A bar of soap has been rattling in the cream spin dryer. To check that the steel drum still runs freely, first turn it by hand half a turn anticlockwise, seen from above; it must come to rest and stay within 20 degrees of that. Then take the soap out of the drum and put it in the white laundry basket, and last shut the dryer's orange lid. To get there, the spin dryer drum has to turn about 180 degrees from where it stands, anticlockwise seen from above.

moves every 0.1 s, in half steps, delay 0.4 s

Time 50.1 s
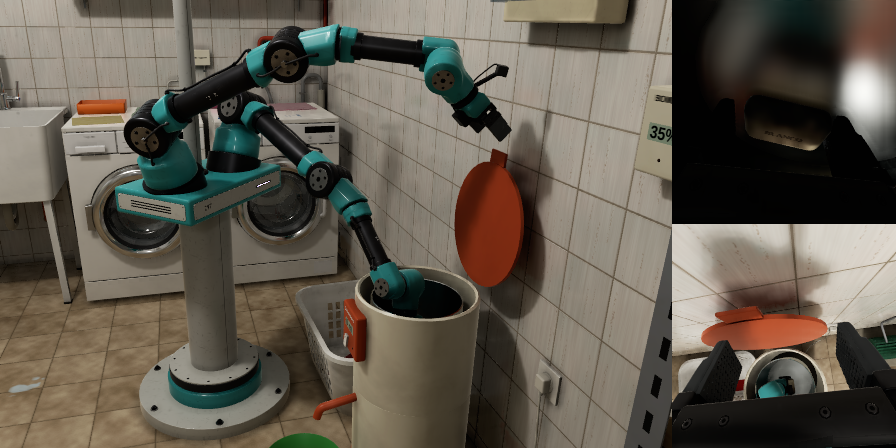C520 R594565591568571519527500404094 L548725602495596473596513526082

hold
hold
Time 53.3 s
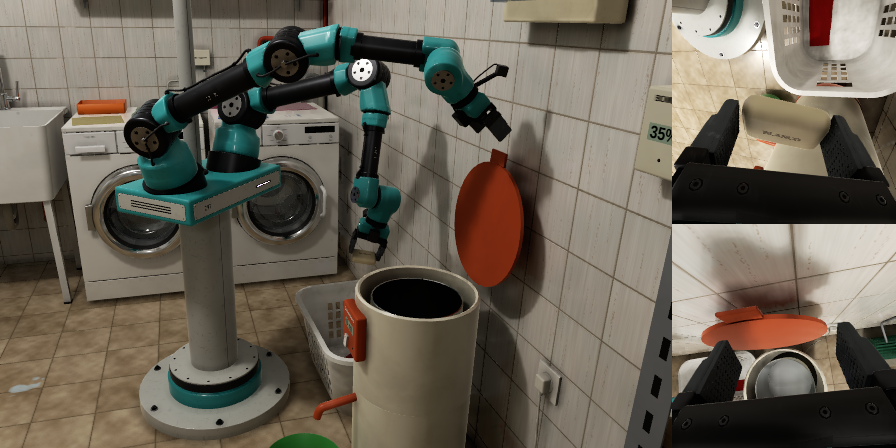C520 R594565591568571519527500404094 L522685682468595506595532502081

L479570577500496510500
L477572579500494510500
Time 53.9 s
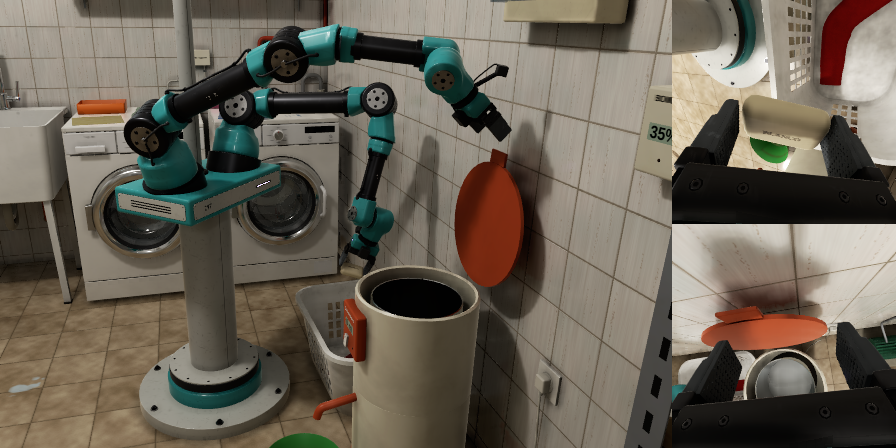C520 R594565591568571519527500404094 L514708709456590505590544505081

L479576575498490504500
L481578569496492502500
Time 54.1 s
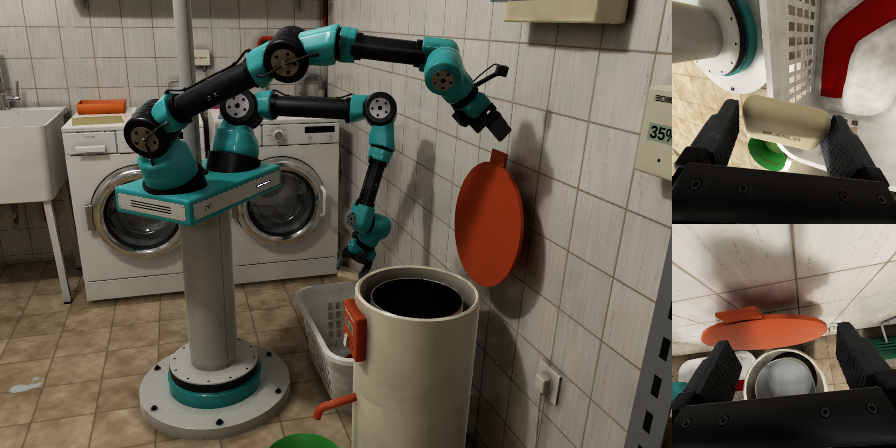C520 R594565591568571519527500404094 L512714715454589504589546507081

L482582563496492500500
L482588559498492498500
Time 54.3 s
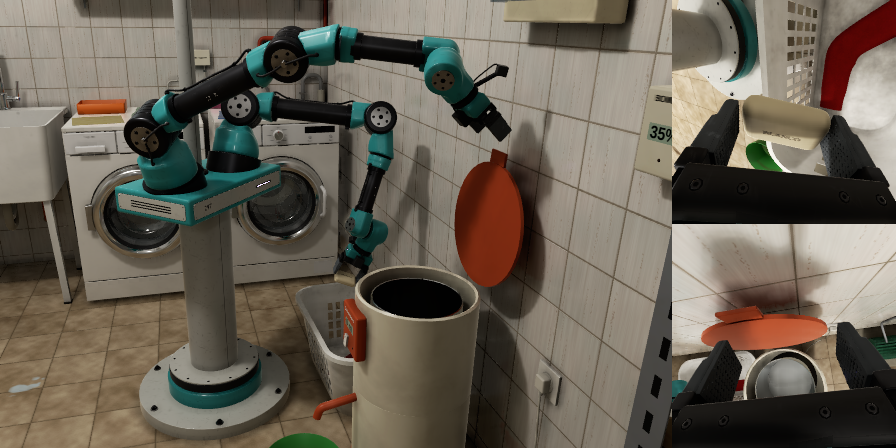C520 R594565591568571519527500404094 L509722724452588501587548509081

L484592553498494496500
R502502504 L486594548498496494500
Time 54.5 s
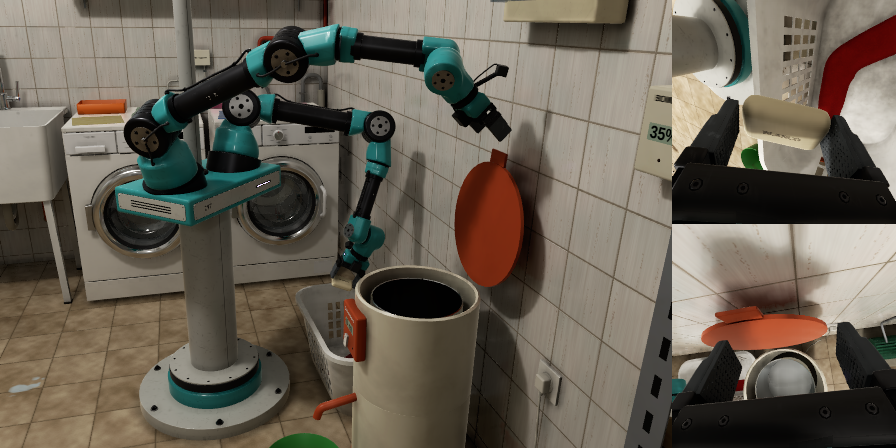C520 R594565591568571519527500404094 L506733734450587498586550512081

R509512520 L486598544498496492500
R516526543 L487600538498496492500
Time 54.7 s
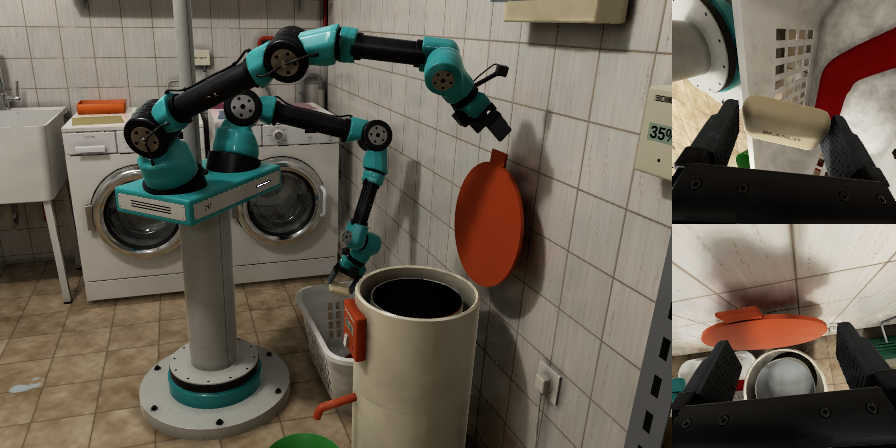C520 R594565591568571519527500404094 L504743740451587495586550514081

R522536563 L489602530500498490500
R527540573 L489606528500498488500
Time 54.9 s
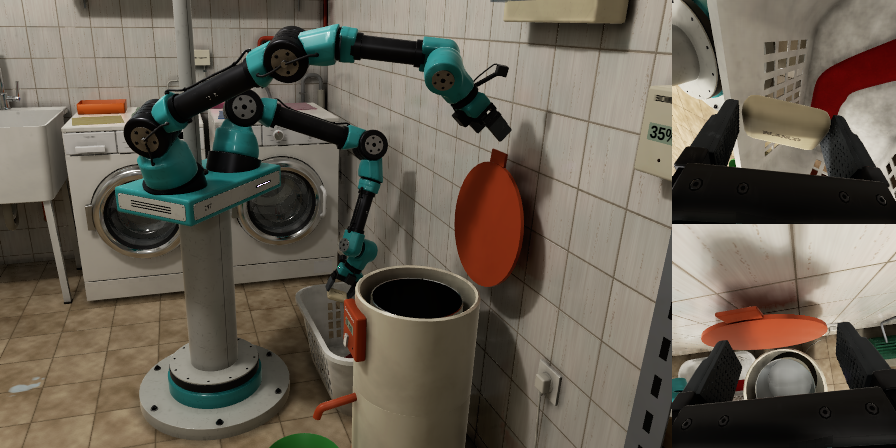C520 R594565592568571519527500404094 L502753745452588494586548515081

R533544571 L491606526500498488500
R536548559 L491604526503500486500
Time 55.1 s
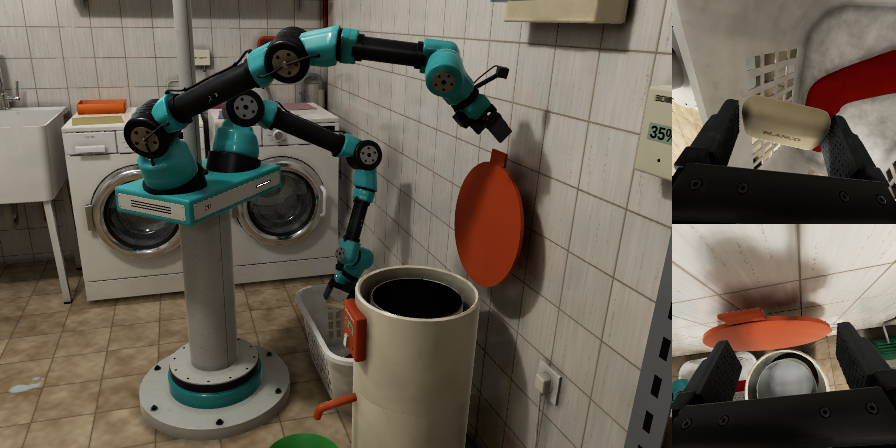C520 R596568596568571519527500404094 L500764750455589492587546516081

R536546543 L493600524503502486500
R535542529 L493590522503502486500
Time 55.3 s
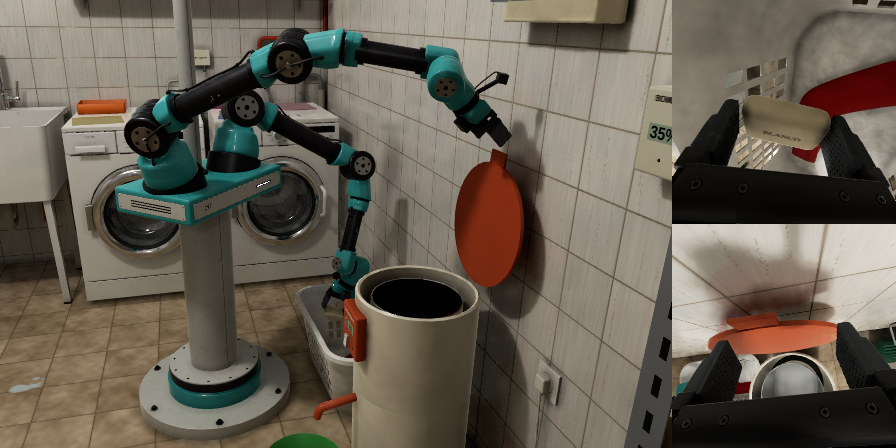C520 R599572604568571519527500404094 L498776753458591492589542517081

R533536517 L495570518504502488500
R530530513 L497552514504500490500
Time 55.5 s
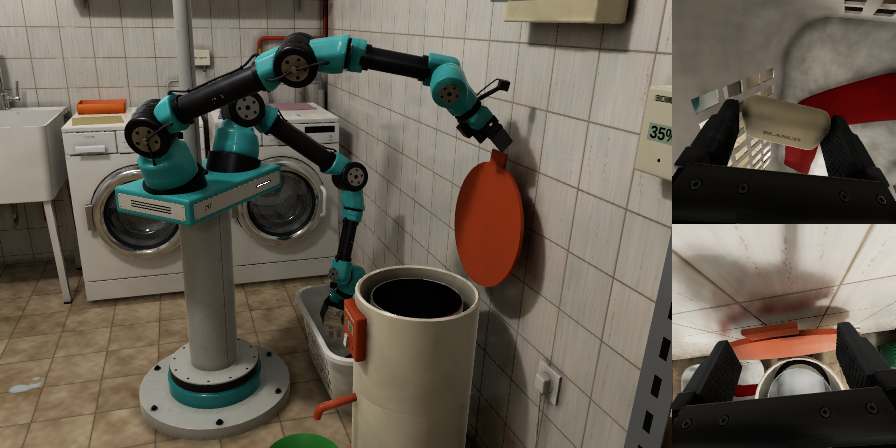C520 R603577611568571519527500404094 L497788755463592492591538517081

R518518505 L502528508502500494500
hold
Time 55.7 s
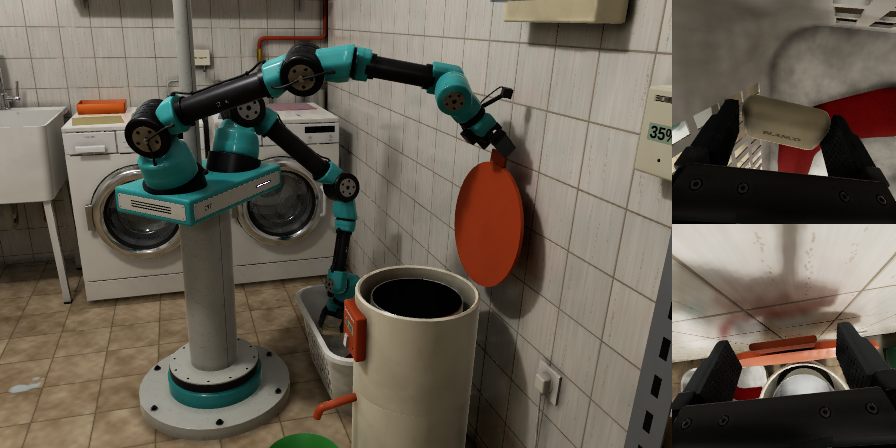C520 R606581614568571519527500404094 L496796757466594493592535517081

hold
R500500500500500500494 L502500500500500500513
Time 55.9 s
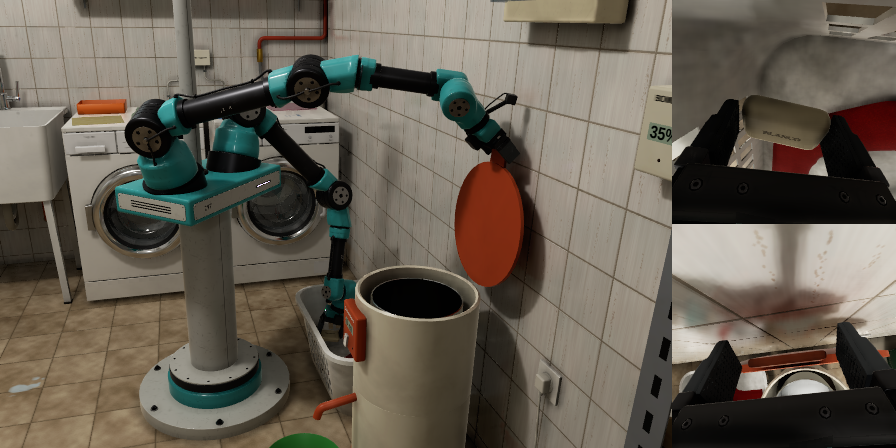C520 R610585616568571519527500404094 L495804759470595495594530517081

hold
hold
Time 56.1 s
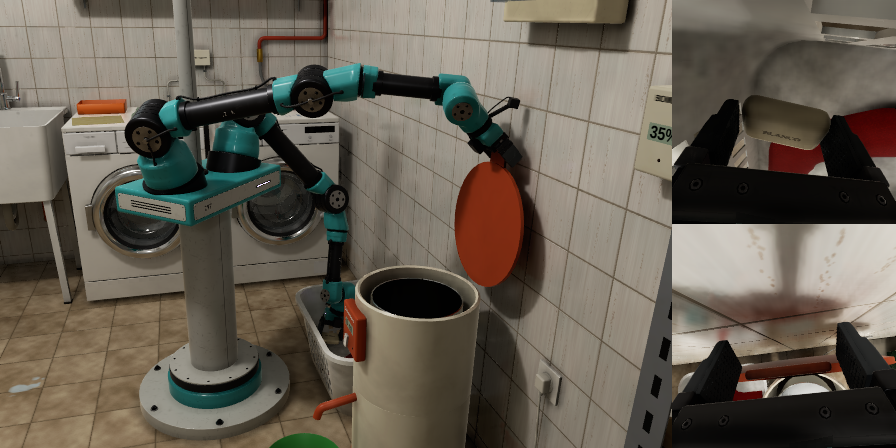C520 R611586616568571519527500404094 L495805760471596495594529517081

R500500500500500500494
hold
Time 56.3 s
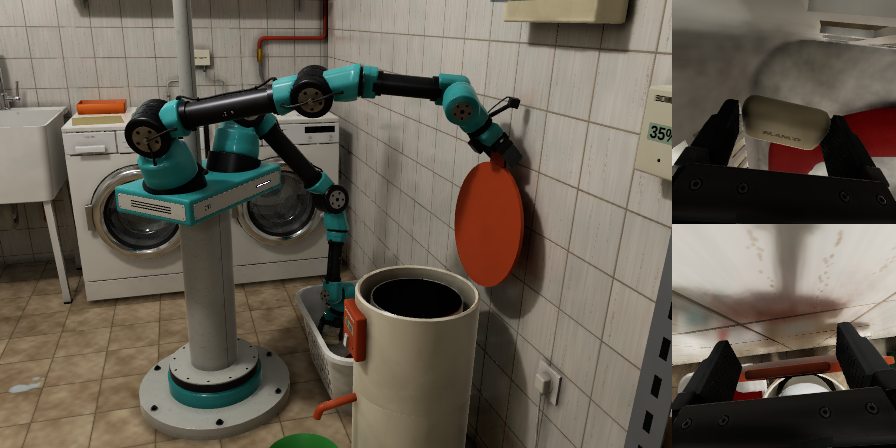C520 R611586616568571519527500404092 L495805760471596495594529517082

R500500500500500500494
hold
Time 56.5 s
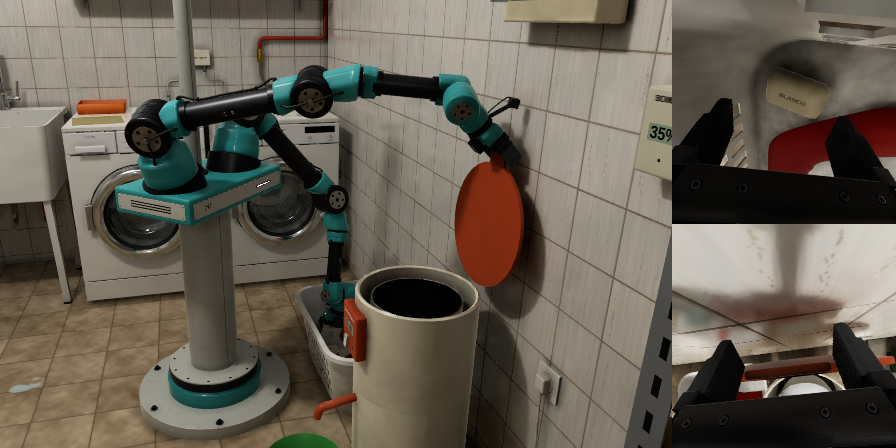C520 R611586616568571519527500404088 L495805760471596495594529517094

R500500500500500500494
hold
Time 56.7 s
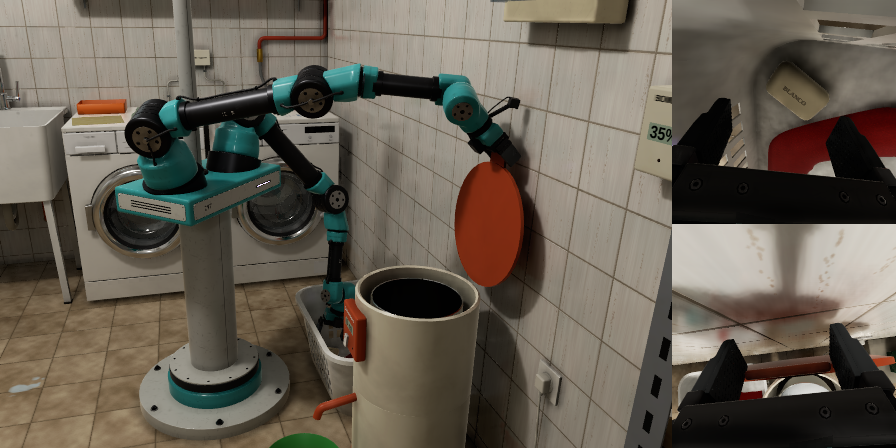C520 R611586616568571519527500404082 L496805760471596495594529517094

R500500502500500500494
hold
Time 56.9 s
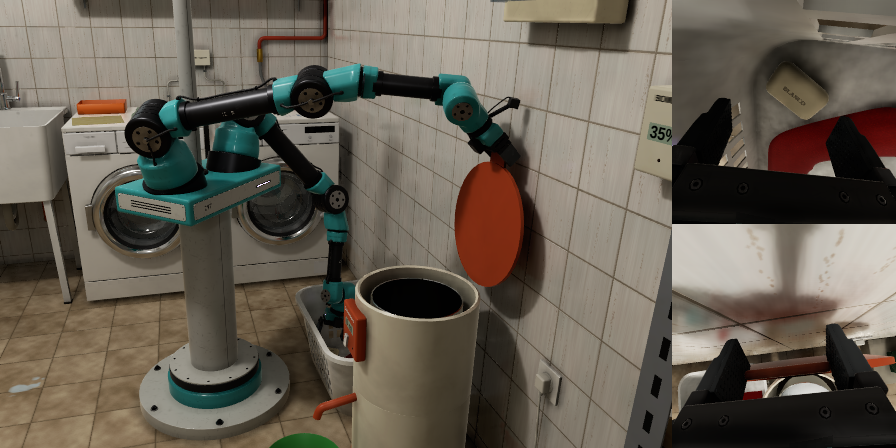C520 R611586616568571519527500404076 L496805760471596495594529517094

hold
hold
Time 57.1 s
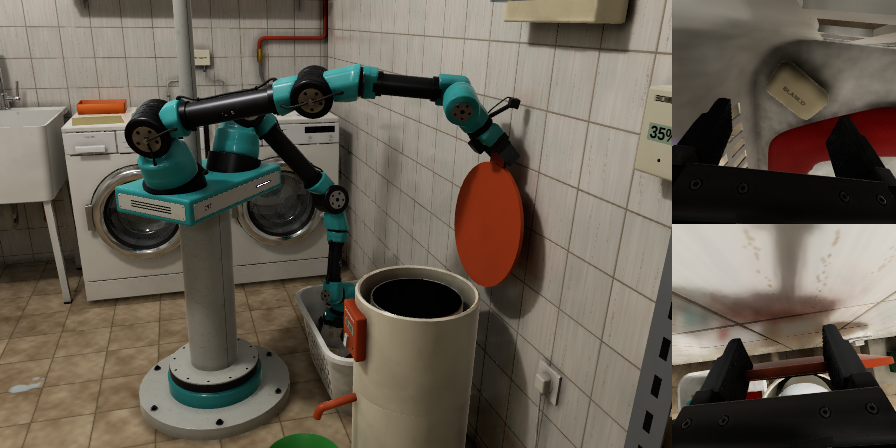C520 R611586616568571519527500404070 L496805760471596495594529517094

hold
R478498495500500504506 L502478494500500502500
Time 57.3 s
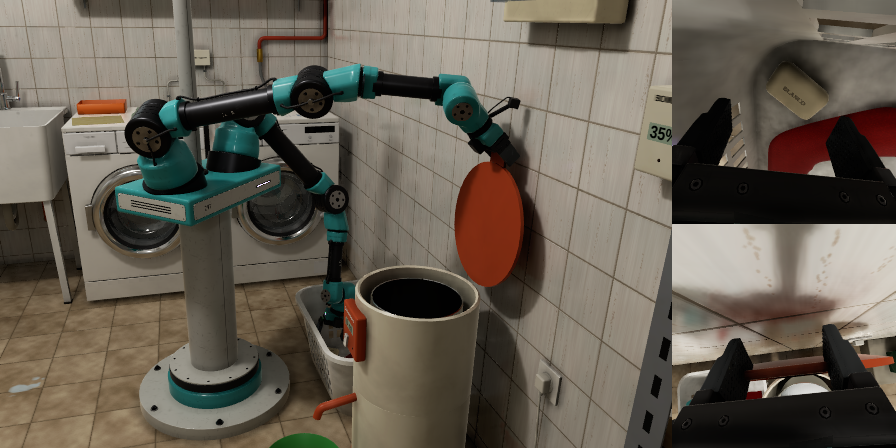C520 R611586616568571519527500404070 L496805760471596495594529517094

R456498490498500508500 L504458490500500504500
R434500486498500512500 L509442486500500506500
R417504481497498514500 L509426482500500508500
R403508476495498518500 L511410482500500508500
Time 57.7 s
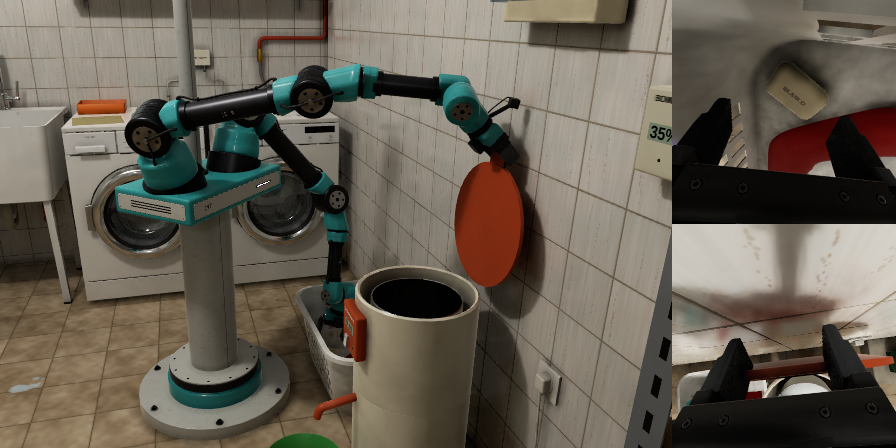C520 R609586615568571518526500403070 L496803759470595495594530517094

R393516474495500520500 L511400478500500510500
R391522472495500520500 L511396476500500510500
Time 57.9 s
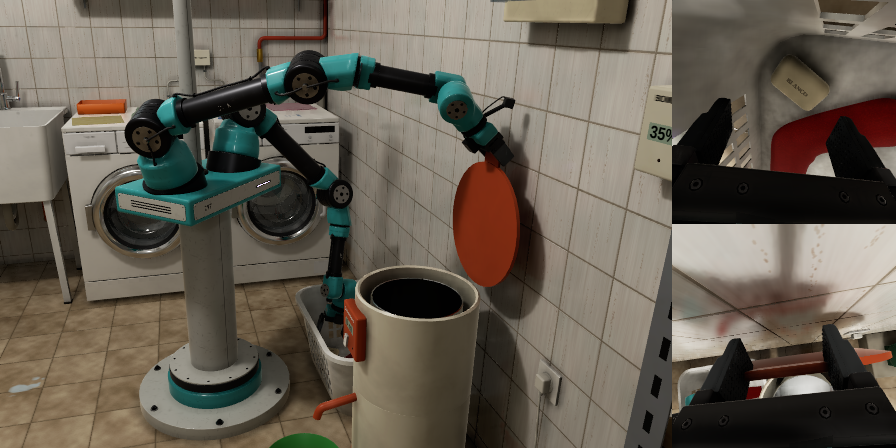C520 R603586614566573517526500403070 L497797758469595495593532517094

R391528472495498520500 L511396476500500510500
R393534472495498520500 L511396478500500510500
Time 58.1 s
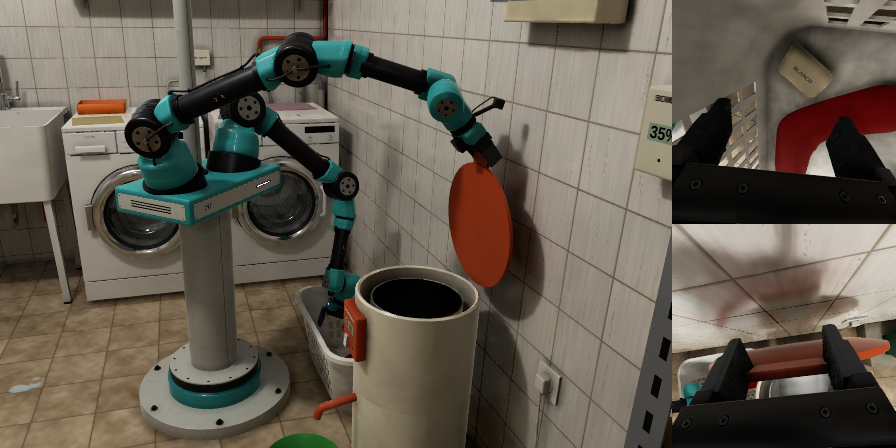C520 R593587611562577516526500403070 L498787756466594496592534517094

R395540474495500522500 L511394476500500512500
R401544474495500522500 L511398476498500512500
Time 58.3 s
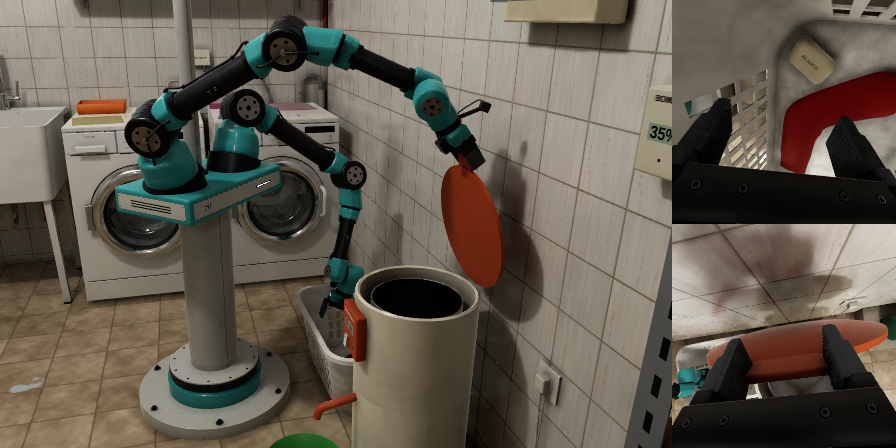C520 R581589608557581515526500403070 L500776753463593496591537517094

R403550474495500520500 L511406478500500510500
R407556475495500520500 L509418482500500508500
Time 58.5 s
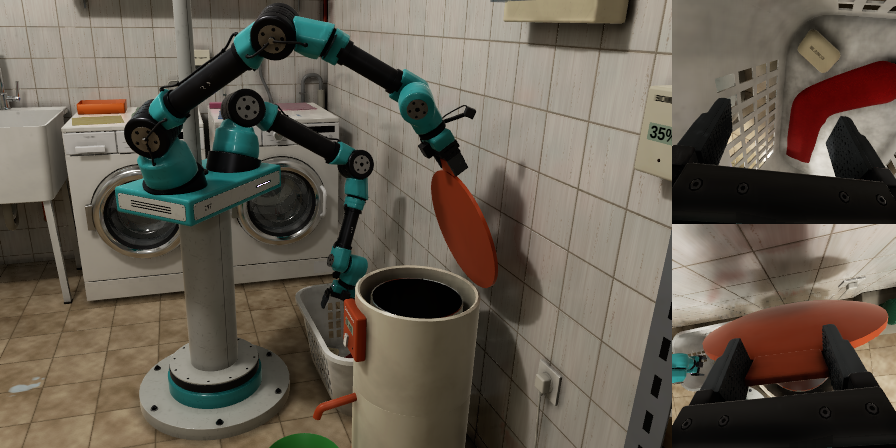C520 R572592606553584514526500404070 L501768752461592496590540517094

R407562475495500522500 L505434486500500508500
R415566477497500520500 L502458490
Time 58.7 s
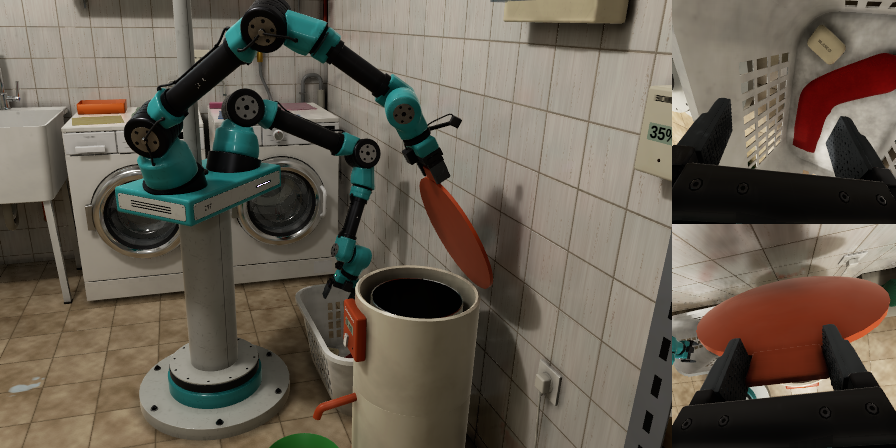C520 R559599602545588512527500404070 L502753749456590495588544517094

R417572477495500520500 L500480494
R421578477495500520500
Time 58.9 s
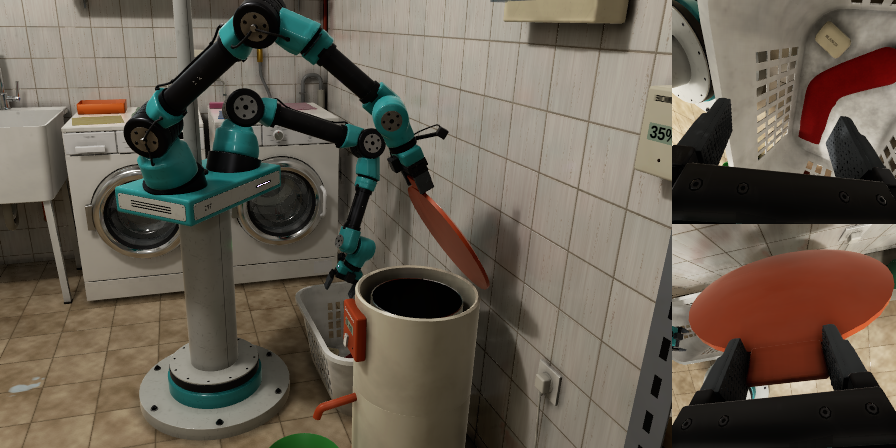C520 R549605599540591510527499404070 L504744747454589495587546517094

R425582479495500522500
R433584479497500520500
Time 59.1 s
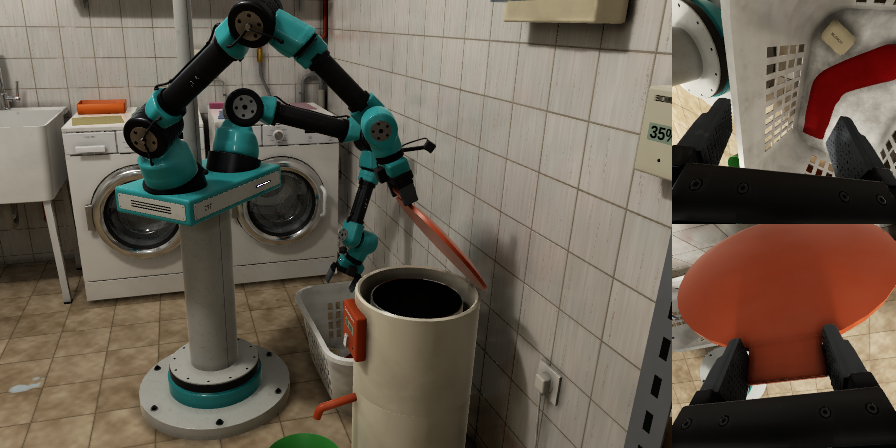C520 R539613597534594509526500404070 L504739746452588495586548517094

R437592482497500520500
R441596482495500522500
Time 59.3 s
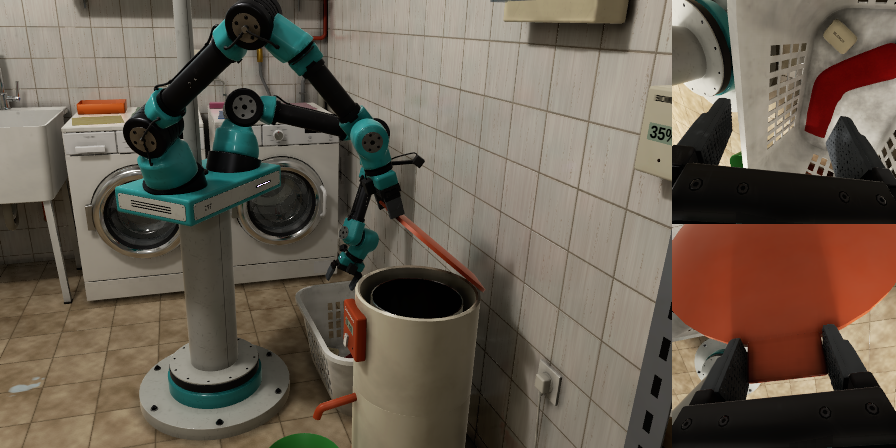C520 R531622595528596507526499403070 L504738745452588495586548517094

R449600484495500522500
R455600484495500520500
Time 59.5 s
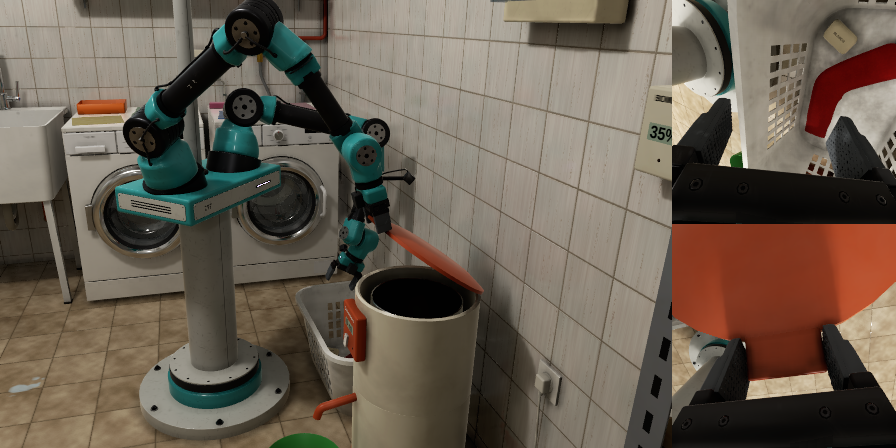C520 R524631593522597505526500403070 L504738745452588495586548517094

R462598487495498520500
R468590489495500518500
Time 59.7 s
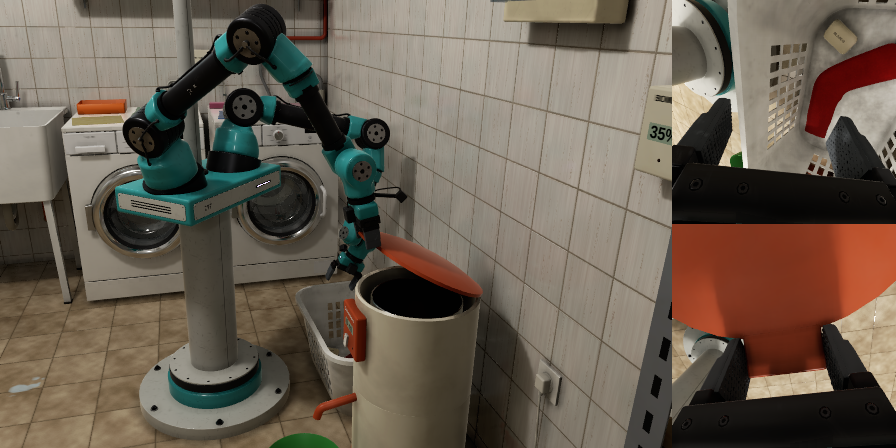C520 R520639592517599504526500403070 L504738745452588495586548517094

R474576491497500516500
R480564491497500514500
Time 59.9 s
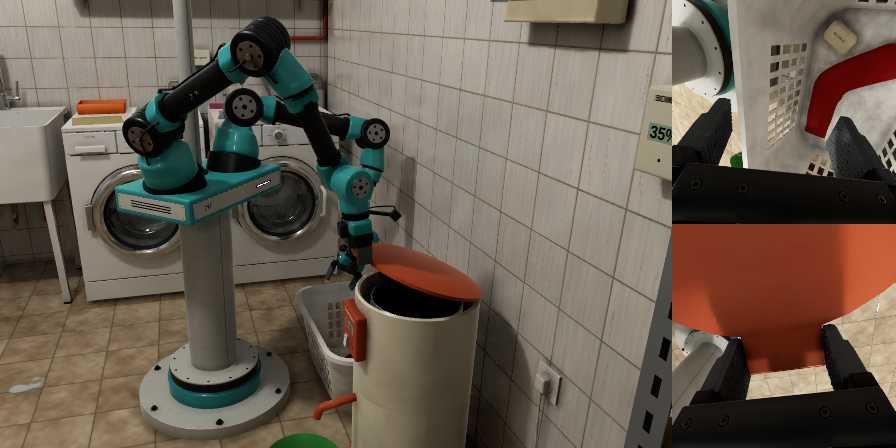C520 R514652590509600502526500403070 L504738745452588495586548517094

R484554493497500514500
R488546494500500512500
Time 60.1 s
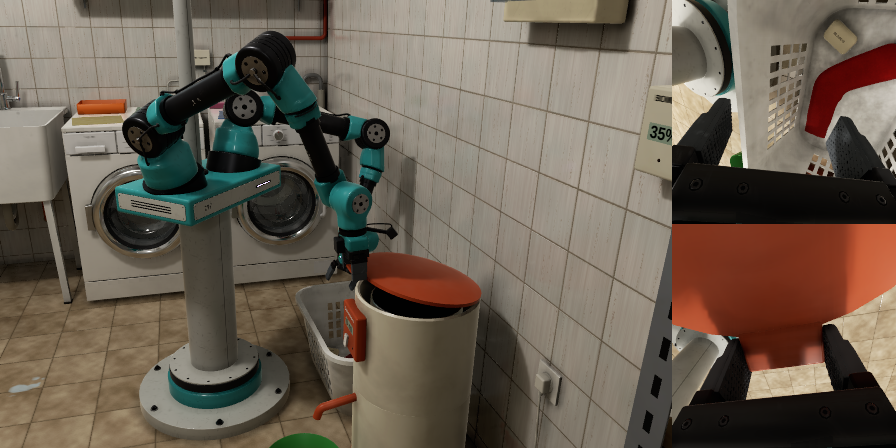C520 R511662590504600500526499403070 L504738746452588495586548517094

R490540494498500510500
R490536494498500508500
